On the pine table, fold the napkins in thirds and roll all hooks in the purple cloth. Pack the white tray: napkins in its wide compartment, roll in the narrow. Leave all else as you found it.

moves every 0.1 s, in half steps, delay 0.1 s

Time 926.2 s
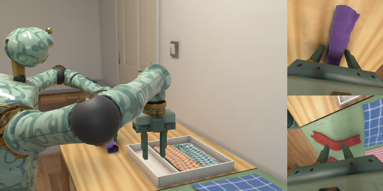C512 R507585451500600500596500527040e478538386 L457625583500600500408500461066e396550617

L500508500
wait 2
L499500498
hold
L499500498500502500496
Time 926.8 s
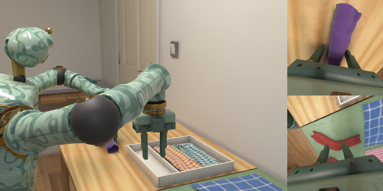C512 R507585451500600500596500527040e478538386 L457626583500600500408500461066e397551617

hold
L498498501
hold
L500498500500498500496
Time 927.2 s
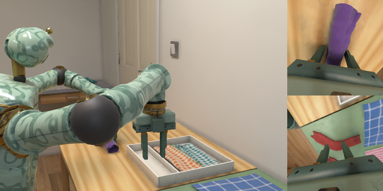C512 R507585451500600500596500527040e478538386 L457626583500600500408500462062e397551617

hold
L499498498500500500496
hold
L498500501500500500496
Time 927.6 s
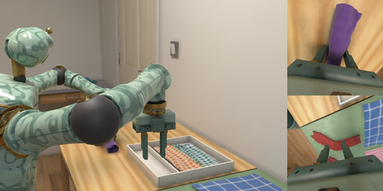C512 R507585451500600500596500527040e478538386 L457626583500600500408500461054e397551617

L500500500
L500500500500500500496
L499498498
L497498500500500500497
